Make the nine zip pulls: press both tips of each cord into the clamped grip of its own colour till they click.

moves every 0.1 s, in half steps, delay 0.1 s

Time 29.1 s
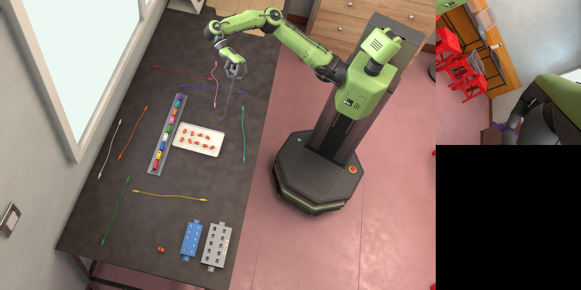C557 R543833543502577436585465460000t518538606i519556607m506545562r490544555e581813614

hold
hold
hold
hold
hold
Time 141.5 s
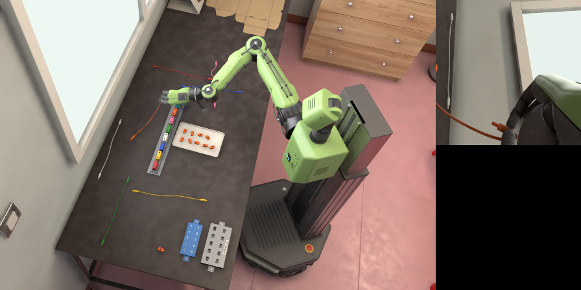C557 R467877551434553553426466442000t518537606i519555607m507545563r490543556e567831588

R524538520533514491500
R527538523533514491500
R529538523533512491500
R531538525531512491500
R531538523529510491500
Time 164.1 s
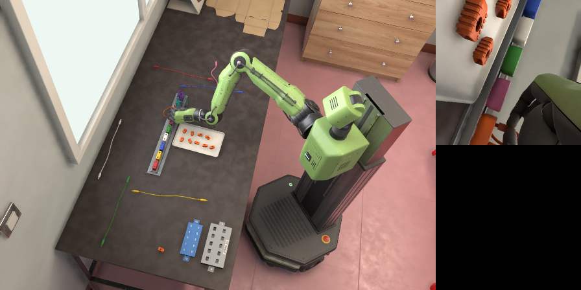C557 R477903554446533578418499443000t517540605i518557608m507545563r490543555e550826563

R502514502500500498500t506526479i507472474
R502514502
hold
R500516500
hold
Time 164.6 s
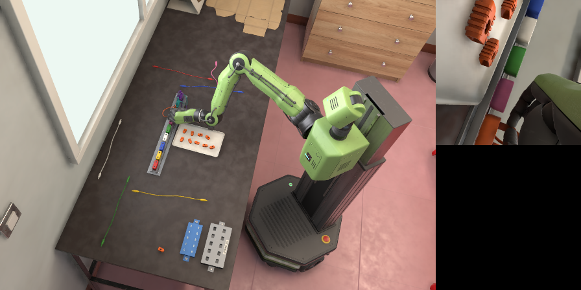C557 R477904555446533578417499444000t517540605i518557608m507545563r490543555e549826563

hold
R500508500
R500502500t505520486i506477482
Rt502507496i502491495
Rt500499500i500501500
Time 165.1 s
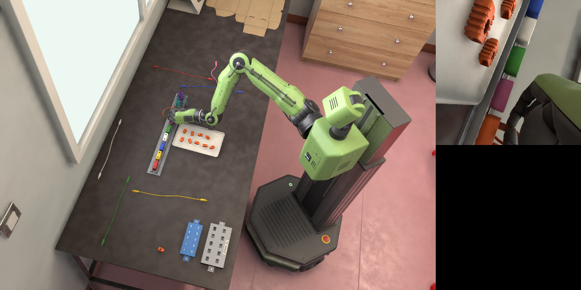C557 R477904555446533578418499443000t517540606i518557608m507545563r490543555e550826563

Rt500498500i500502500
R500502500500500498500t499497500i499504500
Rt500495500i499504500
Rt501490501i499507499m500499505r500498504
Rt501492501i500504500m500499506r500499505
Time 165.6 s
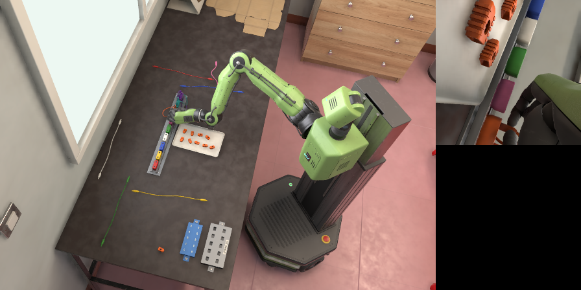C557 R477905555446534577418500443001t516537606i518561608m507545563r490543555e550826564

R500500500i500502500m500500506r500500507
Rm499500506r500499506
Rm499500505r500499505
Rm500499505r500498503
Rm500500502
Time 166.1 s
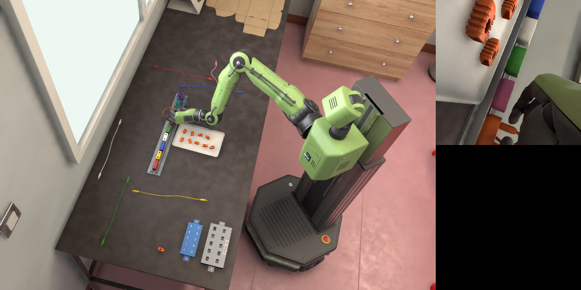C557 R477905555446534577418500443010t517529607i518565608m506544572r490541564e550826564

Rm500500501
hold
R502498496500500500500
R510488485500498500500
R521474470500494500500
R521460468494494503500
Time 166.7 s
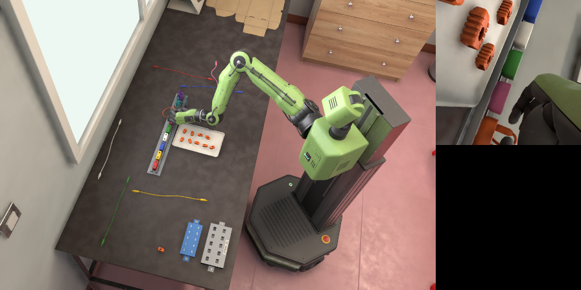C557 R479903552445534577419500442010t517529607i518565608m506544574r490540566e551825564

R513452471488494503500m500500501
R507460471481496506500
R505472469477498506500
R505482471479500506500
R506486477482500504500
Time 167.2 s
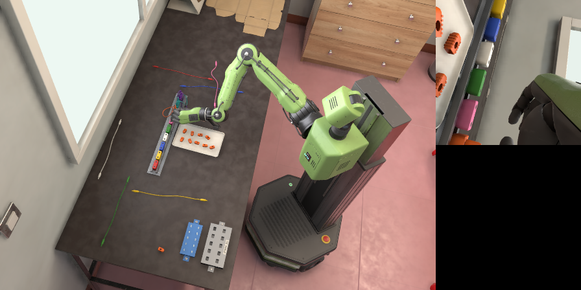C557 R482894544441542569421487440010t517529607i518565608m506543574r490540566e558825572

R503492486488500503500
hold
hold
hold
B500500501
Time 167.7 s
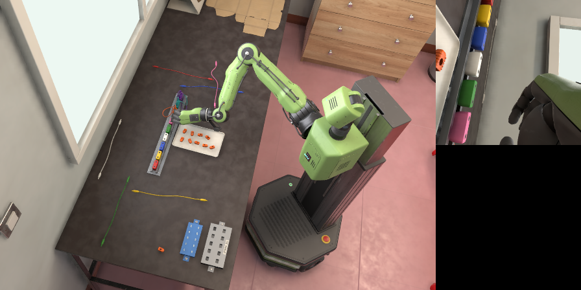C557 R482893541440546566421482441010t517529607i518565608m506543574r490540566e558824572

B500500510
B500500525
Rr500500501 B500500535
R500500496 B500500530
B500500515
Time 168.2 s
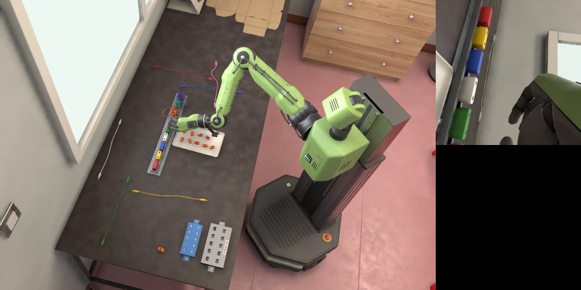C557 R478893529436546561426482436010t517529607i518565608m506543574r490540566e553824566

R502498504 B494500502
R500498504 B483500497
B471500494
B460501491
B451501489
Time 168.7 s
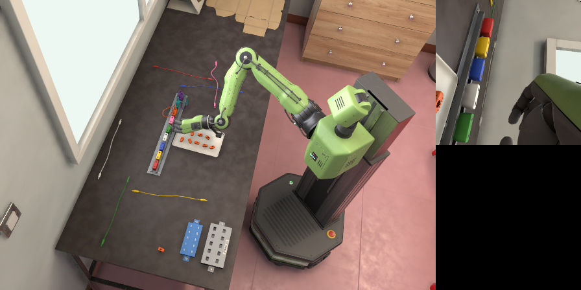C557 R485893530435546560427482434010t517529607i518565608m506543574r490540566e556824567

B443501491
B438501492
B435501492
B436501493
B438501493
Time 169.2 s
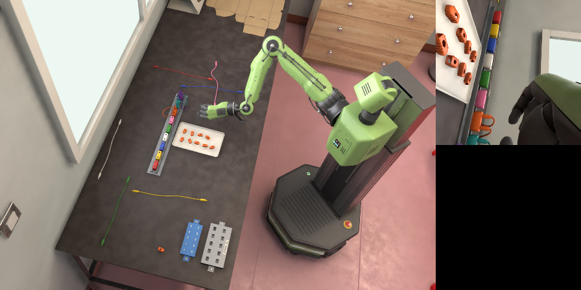C557 R514892552436546562425482436010t517529607i518565608m506543574r490540566e584824585

B442501494
B449501495
B458501497
B469501498
B480501500
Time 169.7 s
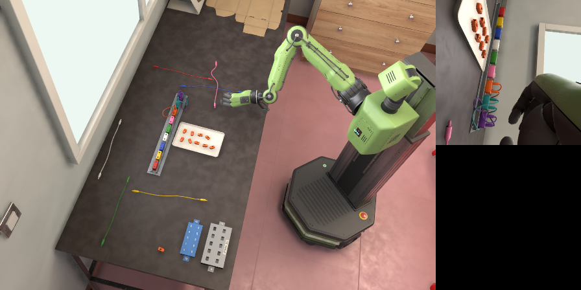C557 R539892569437546563424481438010t517529607i518565608m506543574r490540566e612824602

hold
hold
hold
hold
hold
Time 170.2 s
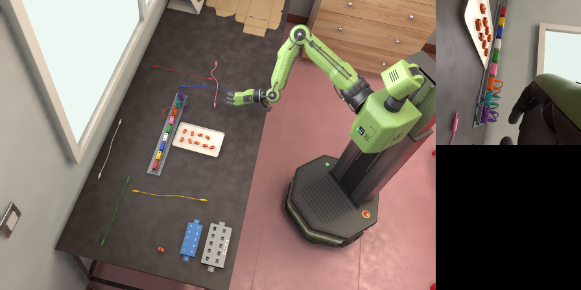C557 R541893570437546563424482438010t517529607i518565608m506543574r490540566e616824605

R494504501492500499500 B500500500
R482512498483500496500
R476518498475500495500
R476520498471500493500
R474520501467500493500
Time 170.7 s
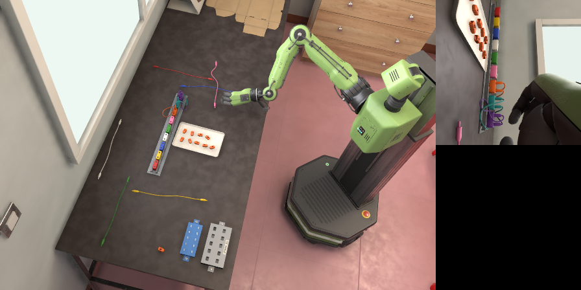C557 R538896570439556556423475441010t517529607i518565608m506543574r490540566e616824605

R472520501465500492500
R472520499465502490500
R472518501465502490500
R474516501465502488500
R476514502465502488500
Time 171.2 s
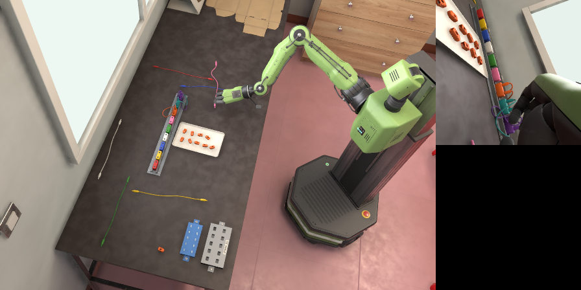C557 R531902570445576535420464452010t517529607i518565608m506543574r490540566e616826605

R476514504467502487500
R478512504468502485500
R480510504468504483500
R483508506468504483500
R487506507468506483500
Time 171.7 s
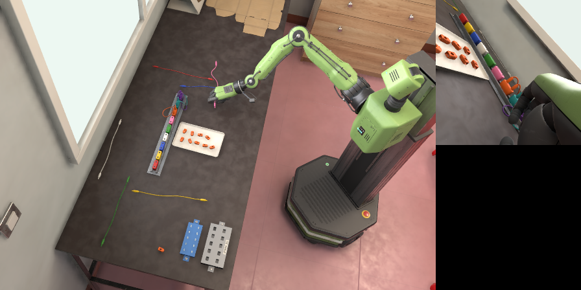C557 R525906570457590510414463466010t517529607i518565608m506543574r490540566e615826605

R489504507468506481500
R491504507470506479500
R493502509472506479500
R497504510474508479500
R501506512473510477500
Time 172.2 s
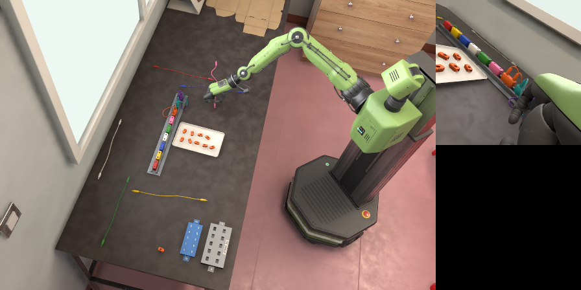C557 R523908571475596485406472480010t517529607i518565608m506543574r490540566e614826603

R505506512473510477500
R507506511475510476500
R509508513477510474500
R511508513481510476500
R509512509488508481500
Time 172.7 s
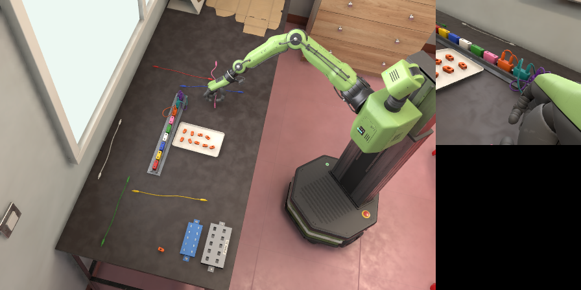C557 R526909574494593464401492494010t517529607i518565608m506543574r490540566e613827603

R507516507495506486500
R504520502503504494500
R502522500510502499500
R500514498
R500506500
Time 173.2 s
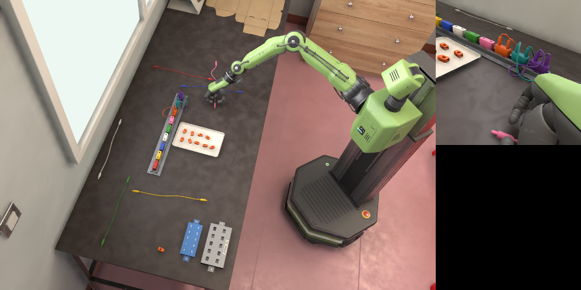C557 R528914575500593464400500499010t517529607i518565608m506543574r490540566e611828600

R500502500500498500500
hold
hold
hold
hold
R498504500504500500500
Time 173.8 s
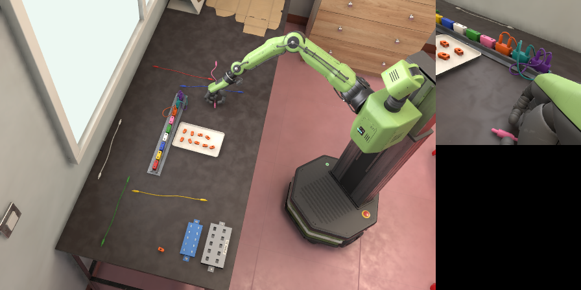C557 R528915575501594465400500498010t517529607i518565608m506543574r490540566e611828600

R496510500508500499500
R498512498508500501500
R500512500506500501500t500503500i500497500
R502510500504500500500t501504498i501496498m500500499r500500499
R500508500504500500500t500502500i500497500m500500499
